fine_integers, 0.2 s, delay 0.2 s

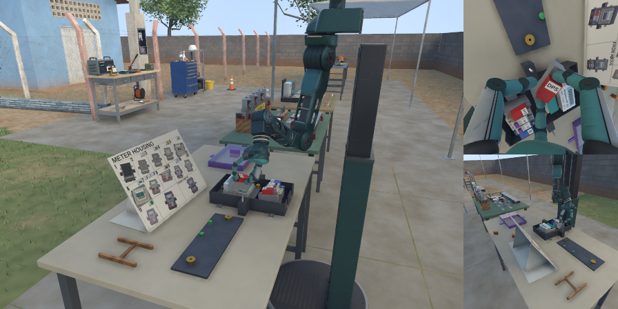R 285 341 146, 38 7 -92, 66 -72 22, 36, tips 0 -16 146, 27 16 152, -28 16 152. Base. Camera -50 1389 646, 33 -88 -34, -94 -35 0
28486,34060,14572,27751,11468,5953,3649,0,-1572,14594,2742,1583,15165,-2793,1612,15162,0,0,0

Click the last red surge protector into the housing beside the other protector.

23617,30478,15715,31375,4535,2636,2167,0,-1490,14547,471,257,14071,-502,276,14140,2,0,1
